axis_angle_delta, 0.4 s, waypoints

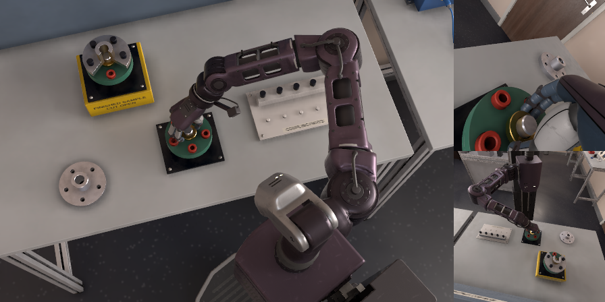R 463 -64 925, 1 0 -100, 11 99 0, 35, tips 13 15 105, 20 62 105, 5 62 106, -9 36 47, -18 35 43. Base. Camera -19 200 2195, 28 -23 -93, -62 -78 0

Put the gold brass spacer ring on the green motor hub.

position: 0.0 -0.3 0.6; gripper: 4.6; thumb: 0.0 -0.5 0.0; index: 0.0 0.6 0.0; middle: 0.0 0.6 0.0; ring: 0.1 -0.1 0.1; little: 0.1 -0.1 0.1
base: 0.0 0.0 0.0
